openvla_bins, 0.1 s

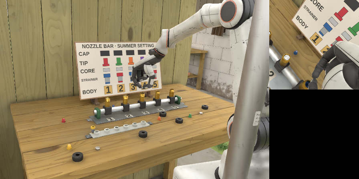R 41 -5 1213, 0 97 25, -77 -16 62, 3, tips 24 49 155, 26 81 157, 9 64 89, -15 61 80, -31 60 73. Base. Camera 467, 5 -96 -29

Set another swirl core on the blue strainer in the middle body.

128 133 130 128 128 128 0 128 128 128 128 128 128 128 128 128 128 128 128 128 128 128 128 128 128
